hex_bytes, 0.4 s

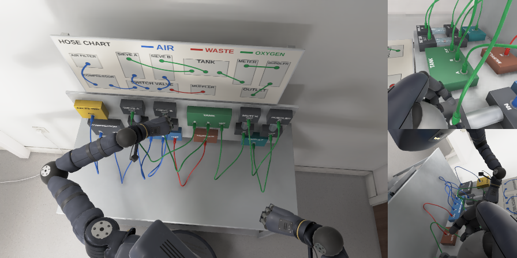R 254 987 132, 7 91 41, -99 0 16, 19, tips 15 23 124, 15 71 126, 6 44 74, -10 40 66, -21 39 59. L -132 1084 535, 7 64 77, -100 0 8, 18, tips 15 -24 124, 15 -70 125, 6 -45 71, -10 -40 65, -21 -40 57. Base. Camera 1442, 0 91 42, 100 1 0

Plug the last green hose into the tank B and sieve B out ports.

800800800800800800CD6800800800800800800800800800800800800800800800806804802800800800D678027E280180581480880180180F8017FF80E7FE80780E800800800
